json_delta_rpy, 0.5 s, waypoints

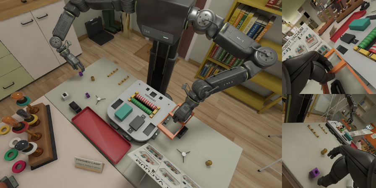R 388 -443 83, 0 1 -100, 3 100 1, 66, tips 13 0 104, 20 78 106, 6 78 105, -8 34 55, -18 33 50. L 442 289 137, 0 1 -100, -95 30 0, 9, tips 13 -28 104, 19 -50 105, 5 -50 105, -9 -35 47, -18 -35 43. Base. Camera 833 251 813, -52 -24 -82, -47 88 4

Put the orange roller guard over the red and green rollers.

{"right": {"position": {"x": -3.1, "y": -11.6, "z": -13.1}, "rotation": {"roll": -0.3, "pitch": 0.1, "yaw": 0.4}, "grip": 0.82, "thumb": {"thumb_x": 0.3, "thumb_y": -0.3, "thumb_z": 0.0}, "index": {"index_x": 0.0, "index_y": -0.2, "index_z": 0.0}, "middle": {"middle_x": 0.0, "middle_y": -0.1, "middle_z": 0.0}, "ring": {"ring_x": 0.0, "ring_y": 0.0, "ring_z": 0.1}, "little": {"little_x": 0.1, "little_y": 0.1, "little_z": -0.3}}, "left": {"position": {"x": -9.3, "y": -93.9, "z": 7.1}, "rotation": {"roll": -0.5, "pitch": 0.1, "yaw": -37.2}, "grip": 0.00, "thumb": {"thumb_x": 1.5, "thumb_y": -14.8, "thumb_z": -5.4}, "index": {"index_x": -1.3, "index_y": 8.8, "index_z": -3.0}, "middle": {"middle_x": -0.7, "middle_y": 7.6, "middle_z": -3.5}, "ring": {"ring_x": -0.2, "ring_y": -0.2, "ring_z": -0.1}, "little": {"little_x": 0.3, "little_y": -0.1, "little_z": -0.2}}, "base": {"forward": -0.1, "left": 0.1, "turn_left": 0.0}}
